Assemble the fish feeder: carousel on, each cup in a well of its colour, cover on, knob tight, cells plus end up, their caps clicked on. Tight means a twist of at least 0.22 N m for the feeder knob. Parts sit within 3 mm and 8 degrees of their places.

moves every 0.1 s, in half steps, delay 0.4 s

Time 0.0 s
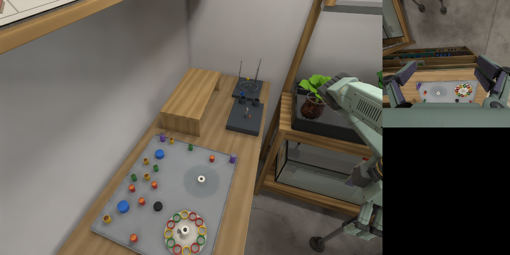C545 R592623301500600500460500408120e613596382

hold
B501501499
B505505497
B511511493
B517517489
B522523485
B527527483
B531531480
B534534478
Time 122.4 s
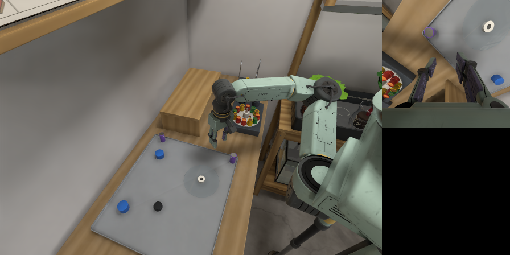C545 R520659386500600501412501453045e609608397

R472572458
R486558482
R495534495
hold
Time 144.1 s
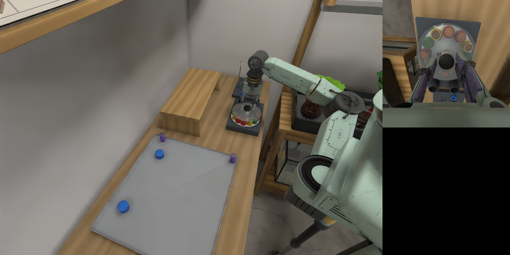C545 R565662447500600500400500507042e632619390

R500500500500456500500
hold
hold
hold
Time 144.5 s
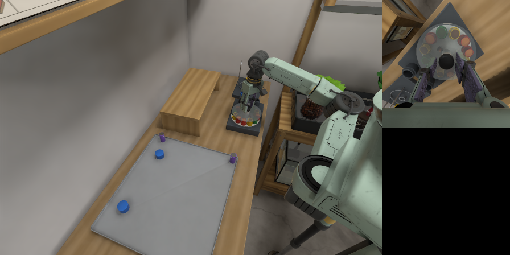C545 R565662447500600500415500447042e632620390

R500500500500500500460
R500500500500500500460
R500500500500500500460
hold
hold
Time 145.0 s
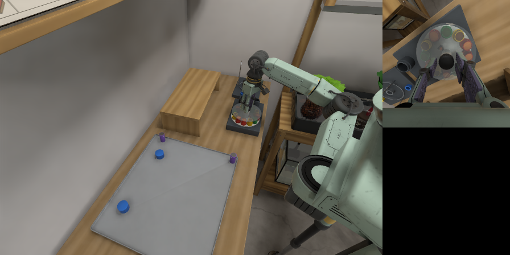C545 R565662447500600500422500437042e632621390

hold
hold
hold
R500500500500514500500
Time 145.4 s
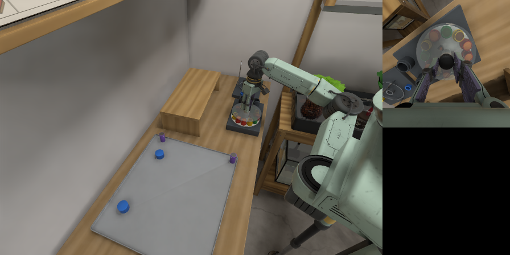C545 R565662447500600500422500437032e632621390

R500500500500540500500
R500500500500570500500
R500500500500596500500
R500500500500608500500
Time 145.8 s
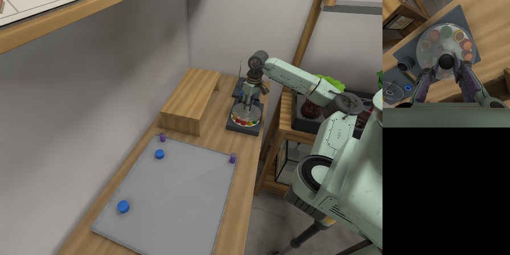C545 R565662447500600500422500438032e632621390

R500500500500612500500e497470492
R500500500498616500500
R500500500498614500500
R500500500500616500500
